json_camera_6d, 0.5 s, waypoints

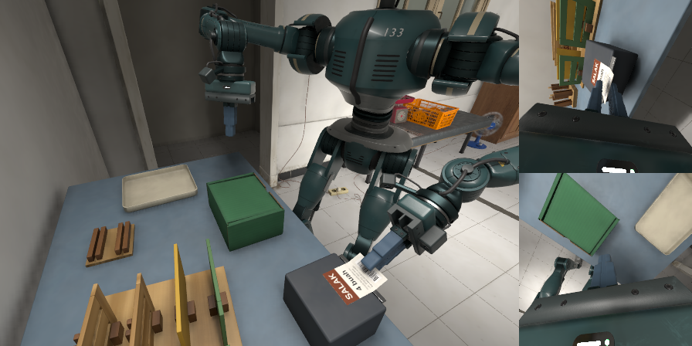R -73 -106 632, -5 91 41, -96 -15 22, 0. L 190 154 423, -74 68 -1, 51 57 64, 12. Base. Camera 444, 0 -85 -52
{"right": {"position": [-0.073, -0.106, 0.632], "rotation": [-0.260, 0.380, -0.888, -0.964, -0.148, 0.219], "gripper": 0.000}, "left": {"position": [0.190, 0.154, 0.423], "rotation": [-0.439, -0.471, 0.765, 0.514, 0.566, 0.644], "gripper": 0.012}, "base": [0.000, 0.000, 0.000]}

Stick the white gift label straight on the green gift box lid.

{"right": {"position": [-0.073, -0.106, 0.632], "rotation": [-0.260, 0.380, -0.888, -0.964, -0.149, 0.219], "gripper": 0.000}, "left": {"position": [0.190, 0.154, 0.423], "rotation": [-0.439, -0.472, 0.765, 0.515, 0.566, 0.644], "gripper": 0.000}, "base": [0.000, 0.000, 0.000]}
